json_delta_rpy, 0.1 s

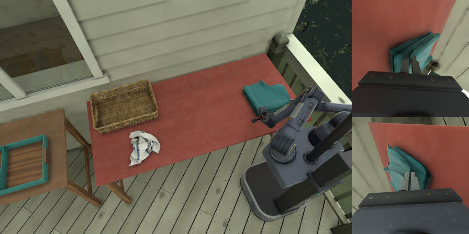R 434 -192 859, 75 22 -62, -62 -8 -78, 4. L 444 68 860, 77 -24 -60, 61 0 79, 7. Base. Camera -330 876 2403, 52 -11 -85, -31 -95 -7

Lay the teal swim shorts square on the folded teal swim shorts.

{"right": {"position": {"x": -0.7, "y": 0.3, "z": -0.4}, "rotation": {"roll": -0.2, "pitch": 0.6, "yaw": 0.0}, "grip": 0.00}, "left": {"position": {"x": -0.6, "y": -0.5, "z": -0.5}, "grip": 0.03}}
